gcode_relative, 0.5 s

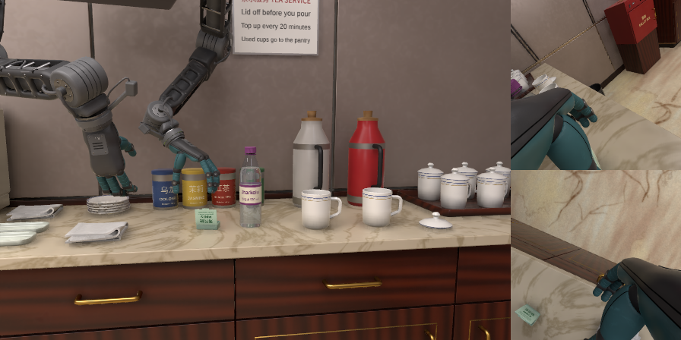R 198 5 199, -79 44 -43, 43 -11 -90, 66, tips 14 6 125, 21 87 126, 4 88 125, -12 88 122. L 56 171 123, 13 -2 -99, -56 -83 -6, 83, tips 15 2 124, 21 -96 125, 4 -96 125, -12 -96 122. Base. Camera 1098 -53 317, -93 35 -14, 36 93 0

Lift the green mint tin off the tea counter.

T1 G91 G1 X-32.6 Y22.7 Z-19.5 A2.1 B8.6 C-2.7 S66.9
T2 G91 G1 X-65.0 Y-6.2 Z-35.7 A-0.9 B-0.7 C6.5 S83.2
